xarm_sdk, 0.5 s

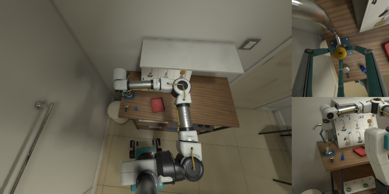R 611 121 94, 16 -2 -99, -80 -59 -12, 37, tips 0 -25 198, 24 10 199, -19 14 196. Camera 156 -6 947, 41 -3 -91, -7 -100 0
arm.set_servo_cartesian([611.4, 120.7, 93.7, -173.1, -6.6, -54.7])
arm.set_gripper_position(178)
arm.move_thumb(0.0, -24.7, 197.6)
arm.move_index(24.0, 10.2, 199.1)
arm.move_middle(-18.9, 13.9, 196.2)

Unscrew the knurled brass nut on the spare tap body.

arm.set_servo_cartesian([612.6, 119.3, 94.2, -175.9, -9.7, -31.7])
arm.set_gripper_position(175)
arm.move_thumb(0.0, 12.5, 182.9)
arm.move_index(-28.1, -14.8, 171.4)
arm.move_middle(21.9, -16.2, 174.3)
